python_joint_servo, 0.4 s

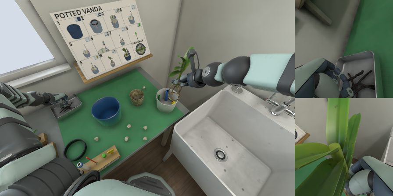R joints 147 15 37 110 16 -7 63, 529 6 1079, 7 81 -59, 77 -42 -48, 0, tips 8 43 99, 16 34 101, 5 38 52, -8 37 47. L joints 134 54 -37 80 -27 -7 -38, 416 617 843, 0 -2 -100, -97 -24 1, 0, tips 15 -32 90, 16 -45 91, 6 -38 53, -8 -36 46. Torso joints 718. Base. Head 15 51. Camera 127 23 1445, 60 16 -78, 25 -97 0
right.servo_j([2.558, 0.259, 0.646, 1.922, 0.284, -0.115, 1.108])
right.gripper.move(0.000)
right.move_thumb(0.008, 0.043, 0.099)
right.move_index(0.016, 0.034, 0.101)
right.move_middle(0.005, 0.038, 0.052)
right.move_ring(-0.008, 0.037, 0.047)
left.servo_j([2.332, 0.940, -0.654, 1.404, -0.472, -0.119, -0.669])
left.gripper.move(0.000)
left.move_thumb(0.015, -0.032, 0.090)
left.move_index(0.016, -0.045, 0.091)
left.move_middle(0.006, -0.038, 0.053)
left.move_ring(-0.008, -0.036, 0.046)
torso.move(0.718)
base.move(0.000, 0.000, 0.000)
head.move(0.255, 0.895)

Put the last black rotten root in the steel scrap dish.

right.move_thumb(0.014, 0.053, 0.095)
right.move_index(0.017, 0.028, 0.098)
left.servo_j([2.207, 0.992, -0.547, 1.347, -0.467, -0.088, -0.687])
left.move_thumb(0.015, -0.036, 0.088)
left.move_index(0.017, -0.041, 0.089)
base.move(0.000, 0.000, -0.001)
